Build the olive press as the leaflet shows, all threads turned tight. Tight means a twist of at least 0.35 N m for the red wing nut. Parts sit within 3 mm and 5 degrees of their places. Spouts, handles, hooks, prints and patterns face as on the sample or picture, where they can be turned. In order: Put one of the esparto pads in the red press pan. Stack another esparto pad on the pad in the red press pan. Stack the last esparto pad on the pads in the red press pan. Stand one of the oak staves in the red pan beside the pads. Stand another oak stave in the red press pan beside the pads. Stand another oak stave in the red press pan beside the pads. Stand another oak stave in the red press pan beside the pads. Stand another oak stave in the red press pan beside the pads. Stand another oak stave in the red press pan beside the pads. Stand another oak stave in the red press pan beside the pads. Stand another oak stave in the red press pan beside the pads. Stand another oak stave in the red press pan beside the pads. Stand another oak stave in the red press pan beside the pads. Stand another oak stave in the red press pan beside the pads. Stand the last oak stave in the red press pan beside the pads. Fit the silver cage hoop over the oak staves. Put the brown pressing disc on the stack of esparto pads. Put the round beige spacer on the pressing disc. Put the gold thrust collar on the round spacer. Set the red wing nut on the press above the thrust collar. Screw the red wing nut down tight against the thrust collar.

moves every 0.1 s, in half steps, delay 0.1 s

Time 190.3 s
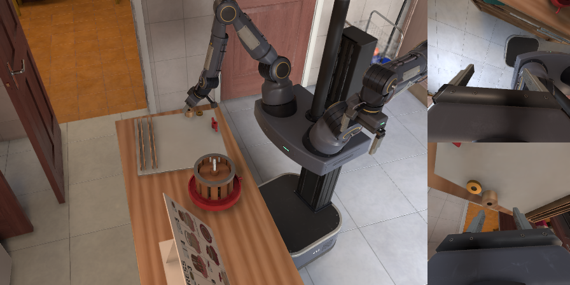C544 R466790612456585529445500417063e510664603 L609710468500600500448500586110e668664518

R497510532
hold
hold
hold
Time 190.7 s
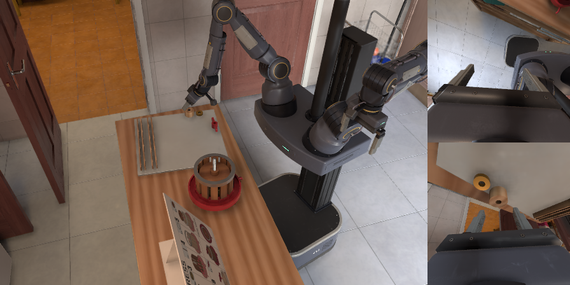C544 R466792618456585529445500416063e507666608 L609710468500600500448500586110e668664518

hold
hold
R499500498
hold
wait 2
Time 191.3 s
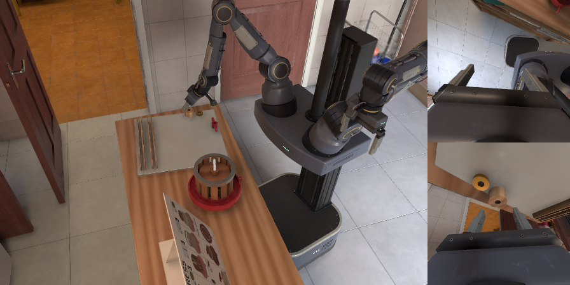C544 R465792617456585529445500416063e507666607 L609710468500600500448500586110e668664518

R503520501
R503540501
R500544500
R500540500
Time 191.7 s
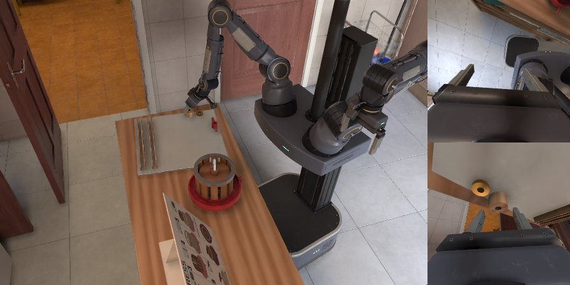C544 R466797617456585529445501417063e503669607 L609710468500600500448500586110e668664518

R502524499
R503510501
R501502502
hold
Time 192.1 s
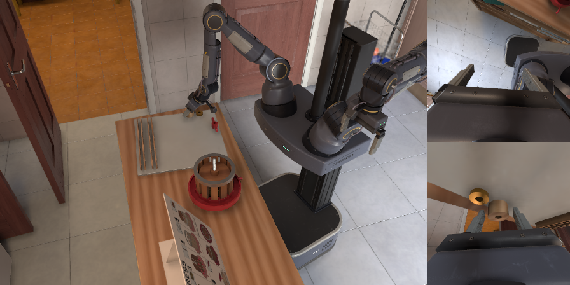C544 R466802617456585529445500416063e499675608 L609710468500600500448500586110e668664518

hold
R502498499500500500460
R502498499500500500460
R501498502500500500460
hold
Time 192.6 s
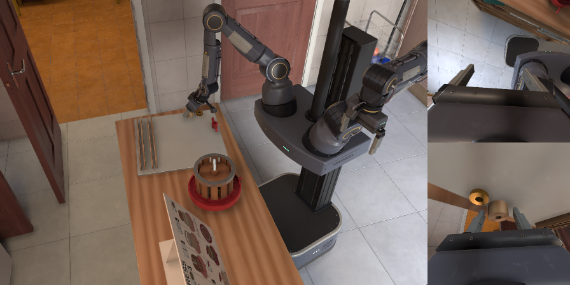C544 R466802617456585529445500416063e498675608 L609710468500600500448500586110e668664518

R500500500498500501460
R502500499498500501460
R502500499500500500490
R500500500500500500490
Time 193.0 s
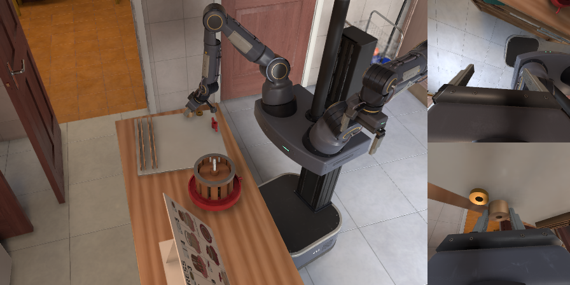C544 R466802617456585529445500417044e499675608 L609710468500600500448500586110e668664518

R500500500500500500490
hold
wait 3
R503472494
R506446483
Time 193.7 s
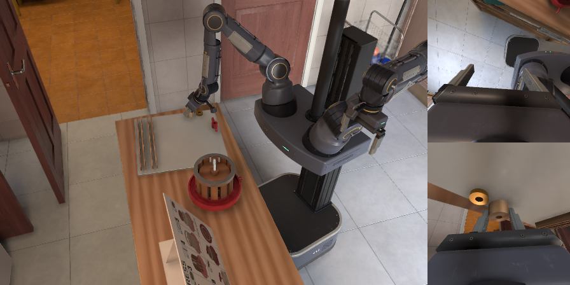C544 R466802617456585529445500417044e499675608 L609710468500600500448500586110e668664518

R514438453
R522446423
R527454406
R526456402
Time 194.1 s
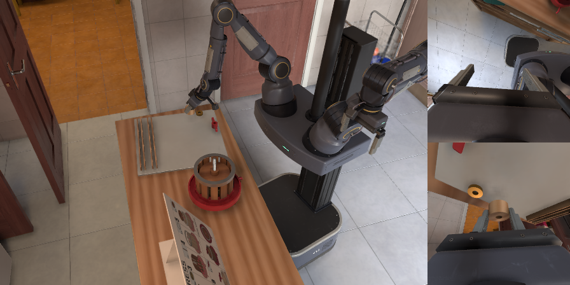C544 R468791608456585529445500417044e508665602 L609710468500600500448500586110e668664518

R526458402
R526460402
R525460403
R526458402
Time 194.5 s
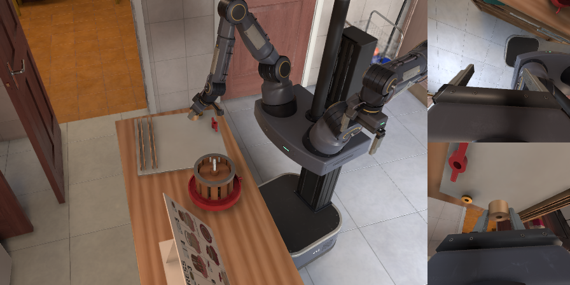C544 R473782587456585529445500416044e516660594 L609710468500600500448500586110e668664518

R526458402
R526460404
R526460402
R527460403
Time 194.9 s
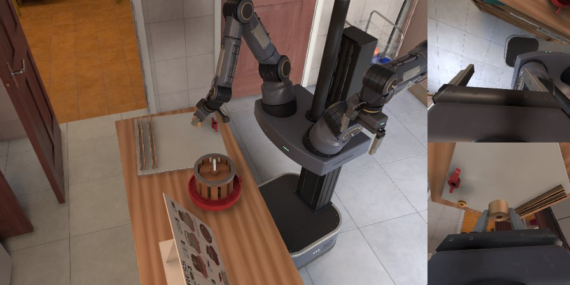C544 R479773565456585529445500417044e521658588 L609710468500600500448500586110e668664518

R524460405
R525458403
R524460405
R526458402
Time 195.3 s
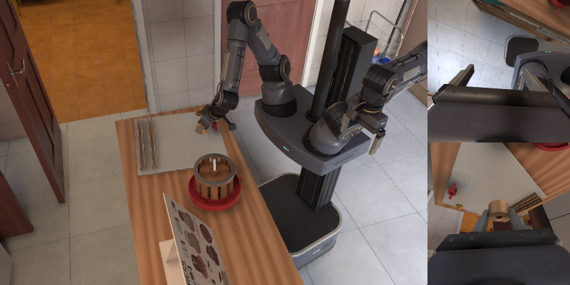C544 R484764545456585529445500417044e523658580 L609710468500600500448500586110e668664518

R527460406
R526458404
R526458402
R524462405
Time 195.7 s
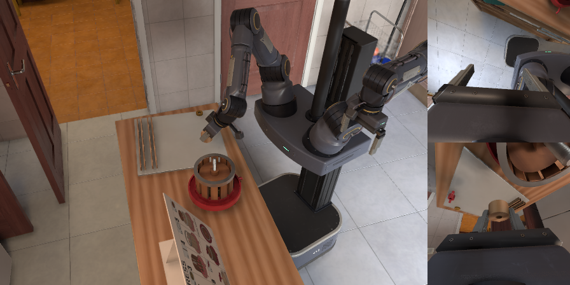C544 R490755523456585529445500417044e526661570 L609710468500600500448500586110e668664518

R525464403
R525474407
R521498428
R514520455
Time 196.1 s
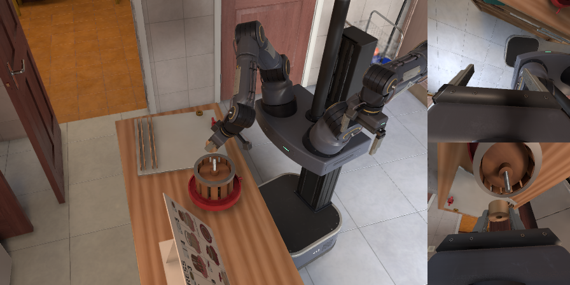C544 R495748502456585530445501417044e529668556 L610710468500600500448500586110e668664518

R505520481
hold
hold
hold
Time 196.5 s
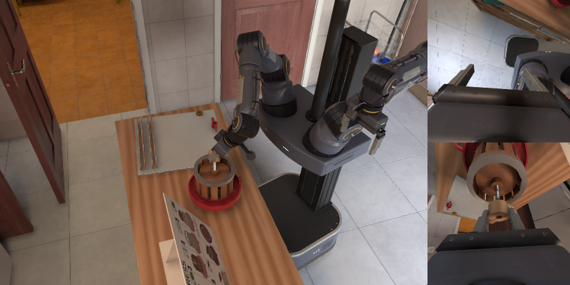C544 R497752495456585529445500417044e530672550 L609710468500600500448500586110e668664518

hold
R501498502
R501510502
R499534503
R500554504
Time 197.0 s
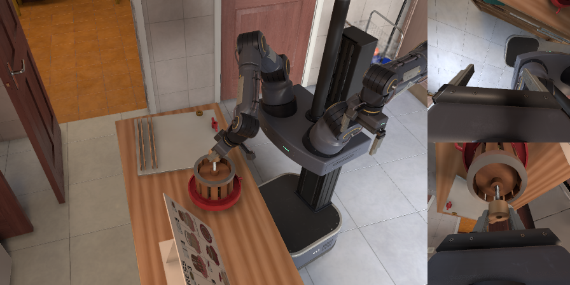C544 R497752495456585529445500417044e530672550 L610710468500600500448500586110e668664518

R501562502
R499556503
R499542503
R502524503500500500512
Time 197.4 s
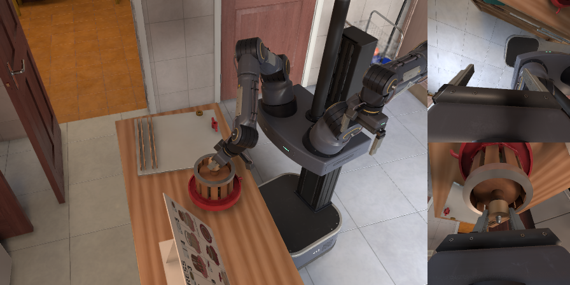C544 R496765495456585529445500417044e529677546 L609710468500600500448500586110e668664518

hold
hold
hold
R499500503
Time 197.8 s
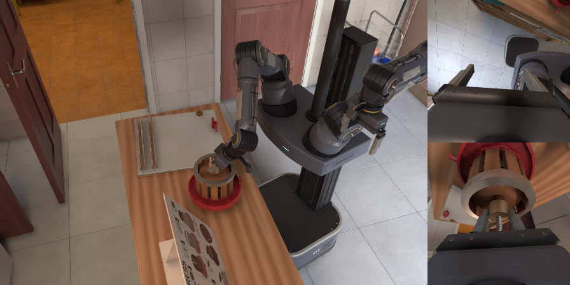C544 R497768495456585530445500417044e529678545 L610710468500600500448500586110e668664518

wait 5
R502498503
hold
hold
hold
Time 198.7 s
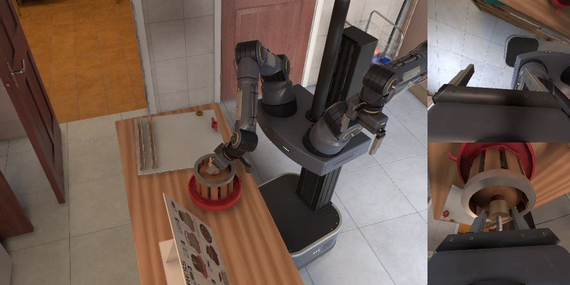C544 R497768495456585530445500417056e529678545 L609710468500600500448500586110e668664518

R499466503
R496438509
R481438534500502500500
R458460563500504500500
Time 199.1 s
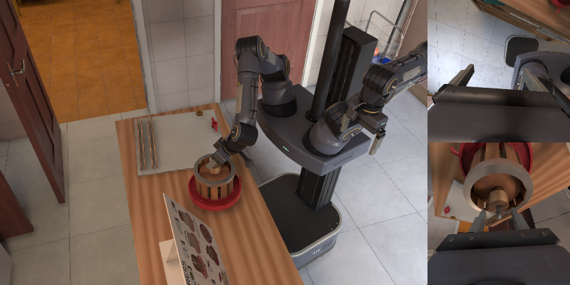C544 R496760497456585529445500417056e529675548 L610710468500600500448500586110e668664518

R442480584500506500500
R438494593500508500500
R445504596500510500500
R453510599500510500496
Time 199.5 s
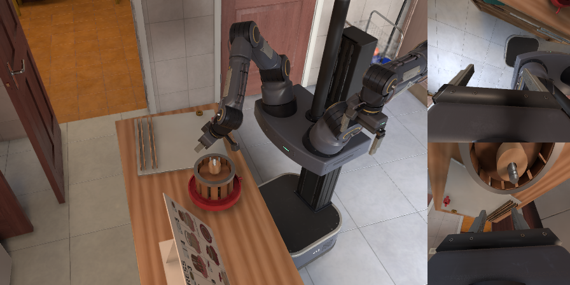C544 R484757514457585532441500419056e524668560 L609710468500600500448500586110e668664518

R463518604500508500500
R471524607500508500500
R482530605500508500500
R490536607500510500500
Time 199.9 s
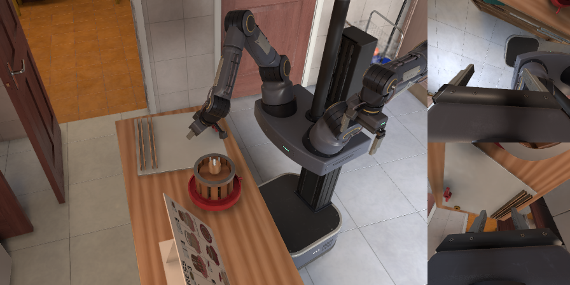C544 R476761536459585534436500423052e521663572 L609710468500600500448500586110e668664518

R498538605500508500500
R502542607500508500500
R506544603500508500500
R507544600500508500500
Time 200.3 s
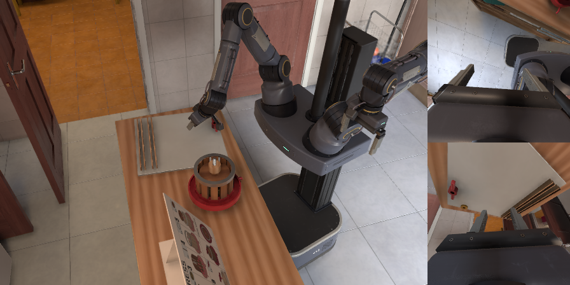C544 R476770559462585536431500427052e519660582 L609710468500600500448500586110e668664518

R507542600500508500500
R506544603500510500500
R506544603500510500500
R508544602500508500500
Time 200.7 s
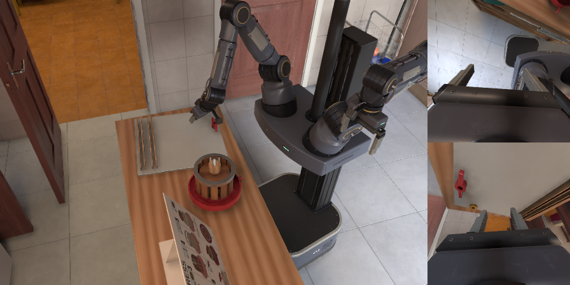C544 R477780580464585539427500432052e517660587 L609710468500600500448500586110e668664518

R509546603500508500500e473516518
R509544603500508500500e469520518
R504544604500508500500e464524518
R503542597500508500500e461528520
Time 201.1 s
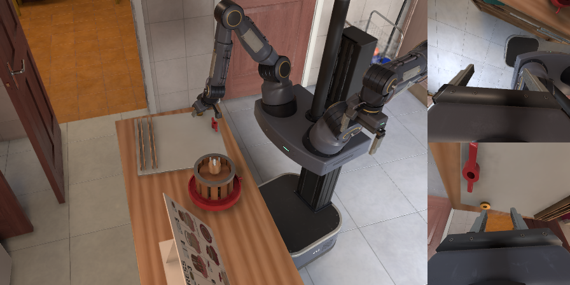C544 R479790602467585541423500437052e512663591 L609710468500600500448500586110e668664518

R501536582
R496524562501504502500
R497512534
hold
